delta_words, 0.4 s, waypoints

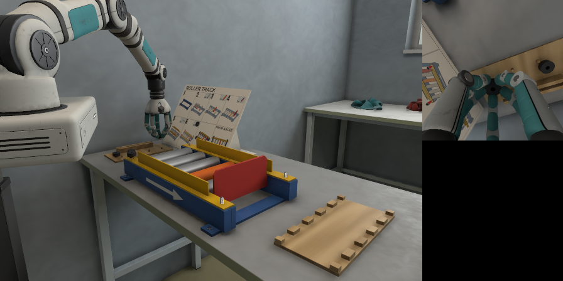R -222 299 1252, 0 100 0, -80 0 60, 24, tips 0 -19 147, 18 -5 146, 12 17 146, -12 17 146, -18 -6 146. Base. Camera 378, 0 26 97, 100 2 0

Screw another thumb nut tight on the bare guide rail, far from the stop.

R right 79 up 28 near 76 ccw 24 close 15t500513493i484505491m491484491r510485491l515506491 B500500500
